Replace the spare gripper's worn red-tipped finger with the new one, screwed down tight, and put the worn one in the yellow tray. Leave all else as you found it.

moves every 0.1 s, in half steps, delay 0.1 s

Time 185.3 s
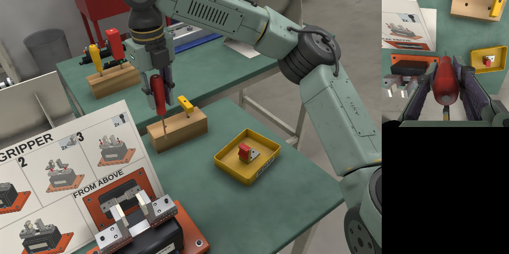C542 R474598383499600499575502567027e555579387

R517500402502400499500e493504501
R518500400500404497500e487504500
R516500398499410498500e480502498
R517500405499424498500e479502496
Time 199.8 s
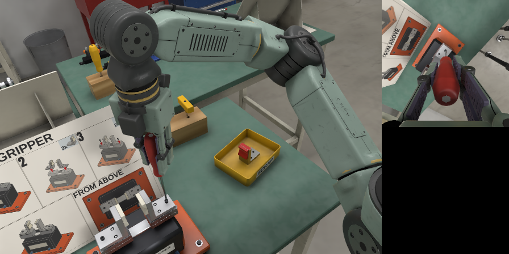C542 R476599341500600501596500473026e545576384

R500500500500392500500e500506503
R500500500500390500500e501502502
R500500500500392500500e506496501
R502500499500390500500e501502502
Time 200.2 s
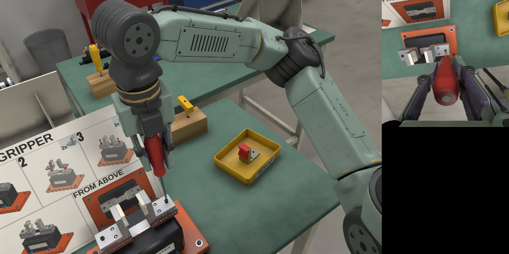C542 R476599341500600501586500551026e545577384

R502498499500392500500e501504502
R500500500500392500500e506496501
R500500500500394500500e497508502
R500500500500396500500e482528506
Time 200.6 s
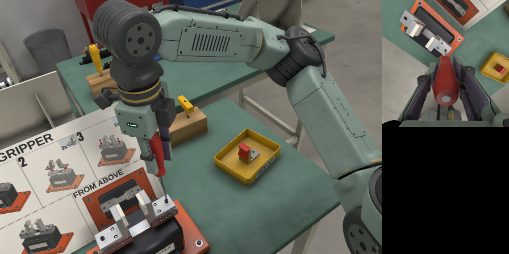C542 R476599341499600500523500597026e546577384

R500500500500406500500e484526505
R500500500500430500500e494508502
R500498500500460500500
hold
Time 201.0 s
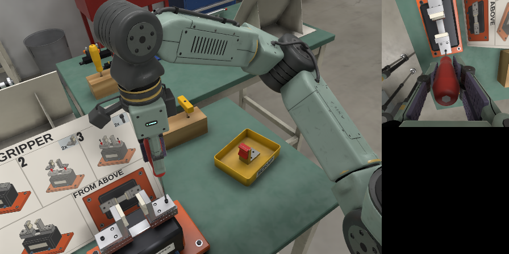C542 R476599341499600500463500593026e543581385

R500500500
R500500500500500500500
hold
hold
R500504500
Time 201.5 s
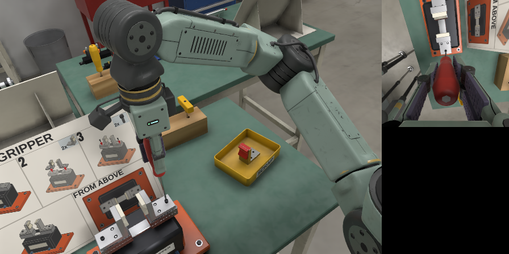C542 R476599341499600500460500592026e543581385

R502510499
R502514499
R500516500500504500500e508502504
R500510500500528500500e513490500
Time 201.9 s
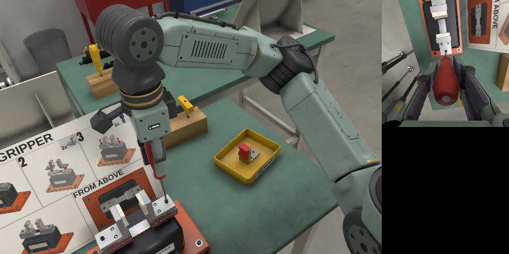C542 R476602341499600500460500592026e543583386

R500506500500556500500e520478497
R498506501499582498500e525466493
R498506501499600498500e531456488
R500506500500606500500
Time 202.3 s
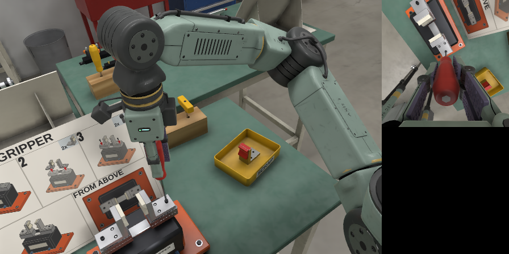C542 R476602341499600499505501600026e547578385

R500506500502610499500
R500506500500612497500e514472489
R500506500499608498500e500494497
R500506500499608498500e494506502
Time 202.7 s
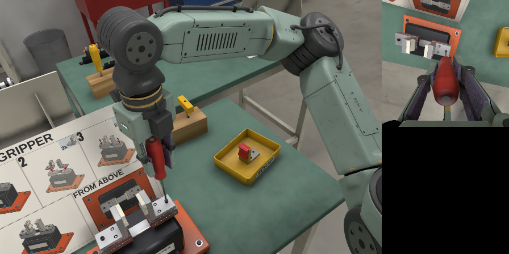C542 R476602341499600501576501565026e552570382

R500506500499608498500e498498497
R500506500500610497500e499498498
R500506500499610498500e494504502
R501506502499608498500e494504502
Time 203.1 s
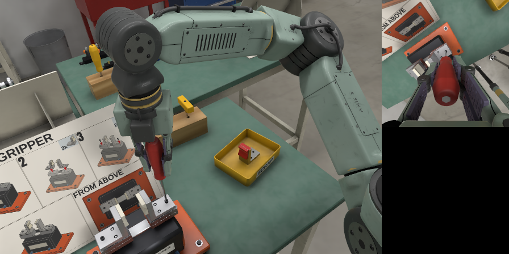C542 R476602341499600501600501490026e551569382

R501506502499608498500e497502500
R501506502499610498500e497502500
R500506500499612498500e497502500
R502506499499610498500e498502501
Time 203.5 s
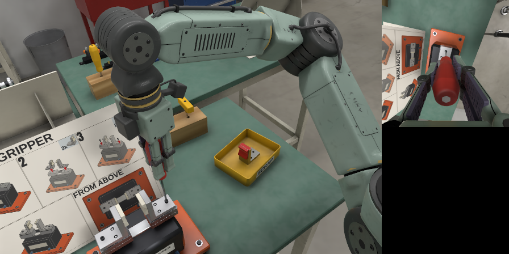C542 R476602341500600501562501422026e551570382

R502506499499608498500e498502501
R502506499499610498500e501502502
R502506499499612498500e500504503
R502506499499610498500e497510505
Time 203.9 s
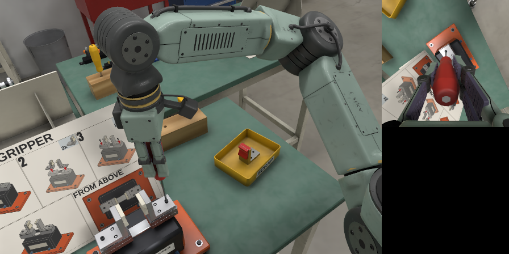C542 R476602341500600501487501401026e551569381

R502506499497610500500e502504503
R502506499497608500500e506500501
R502506499497608500500e501508504
R500506500499610498500e497512505
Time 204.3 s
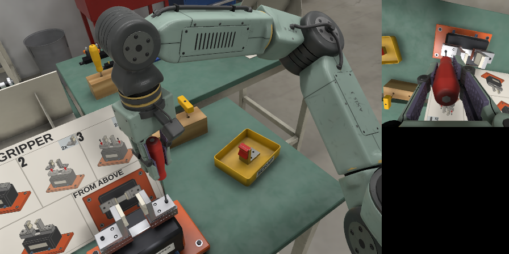C542 R476602341500600500420500441026e552569382

R500506500499610498500e504502502
R500506497500610500500e504500502
R500506497500606500500
R500506500499594498500e509492498
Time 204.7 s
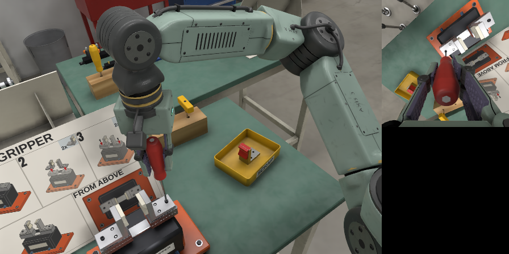C542 R476602341500600500401500517026e552569382

R500504500497574500500e502504503
R500494500500542500500
R500482500500510500500
R500482500500476500500
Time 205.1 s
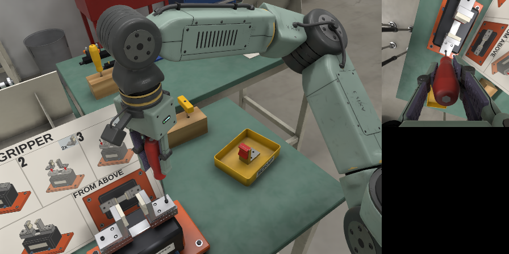C542 R476601341500600499418500557026e553568381

R500492500500446500500
R500500500500418500500e477534513
R500502500500400500500e476532511
R500500500500394500500
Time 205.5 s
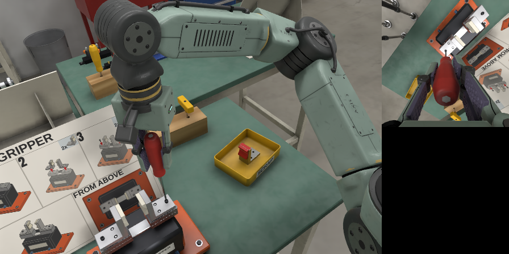C542 R476600341500600499401500514026e550572383

R500500500500392500500e477526506
R498500501502390499500e488510501
R500500500502394499500e495496497
R500500500500394500500e499496498
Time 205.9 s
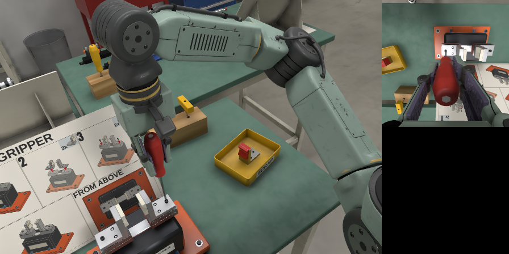C542 R476599341501600499421500439026e545577384

R500500500500392500500e502498499
R500500500500394500500e502498499
R500500500500392500500e499498498
R500498500500392500500e499498498
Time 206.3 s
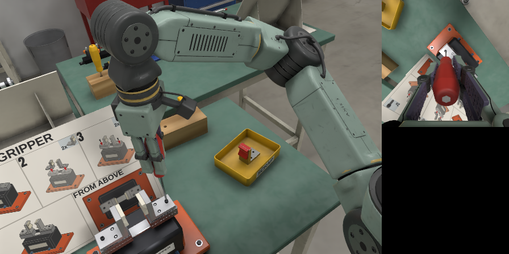C542 R476600341501600500489500401026e545577384

R500500500500392500500e499498498
R499500498500392500500e502498499
R499500498500390500500e496504501
R500500500500392500500e498502501
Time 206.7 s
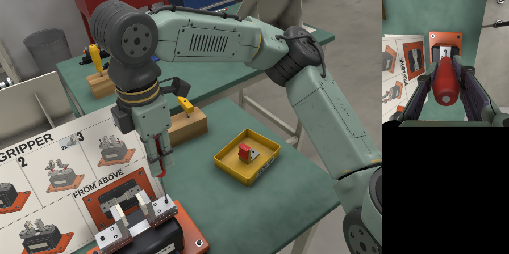C542 R476600341501600501564500423026e545577384

R500500500500392500500e504496499
R500500500500394500500e500502500
R500498500500390500500e501502502
R500500500500390500500e506494501
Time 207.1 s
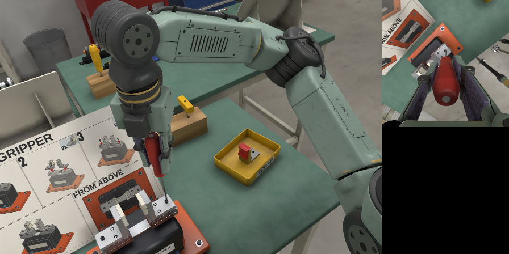C542 R476600341500600501600500494026e545577384

R502500499500392500500e501500502
R502500499500390500500e501502502
R500500500500394500500e498506501
R500498500500394500500e501504502
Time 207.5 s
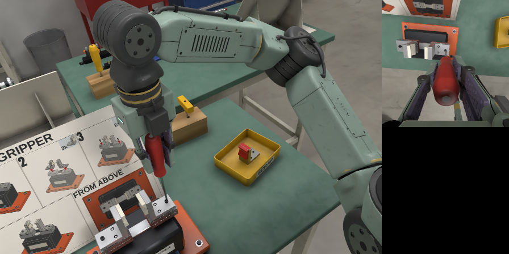C542 R476600341499600501574500567026e545577384

R500498500500390500500e506498501
R500498500500392500500e497508502
R500500500500394500500e482528506
R500500500500408500500e485526507
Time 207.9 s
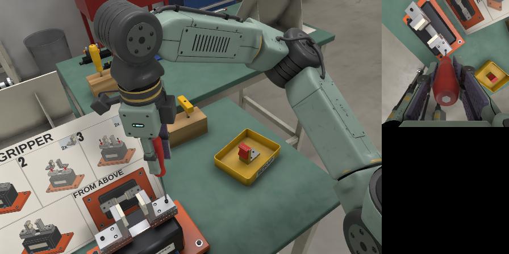C542 R476599341499600500502500600026e545578384

R500500500500428500500e494508502
R502500499500460500500
R500500500500486500500
hold
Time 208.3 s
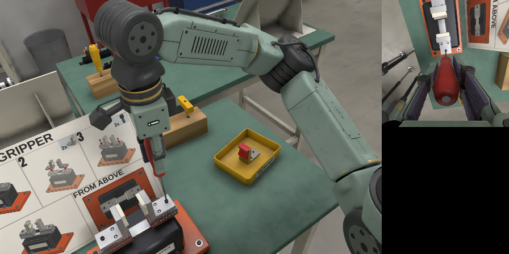C542 R476600341499600499460500592026e543581385

hold
R502504499
R500510500
R500516500
